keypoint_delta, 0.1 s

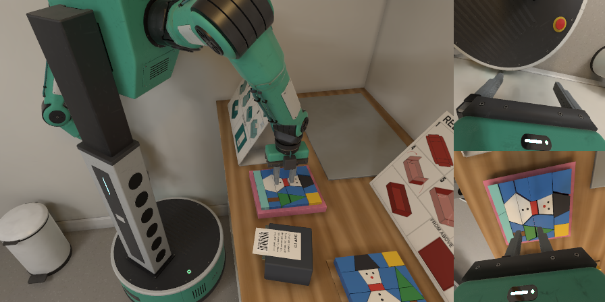R 139 642 641, 0 100 0, 100 0 10, 34. L -527 1126 1118, 0 100 -1, -99 0 -13, 110. Base. Camera 1593, -3 63 77, 100 5 0

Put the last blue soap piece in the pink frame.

R508463500 L501500500499500500499500500 B500500500
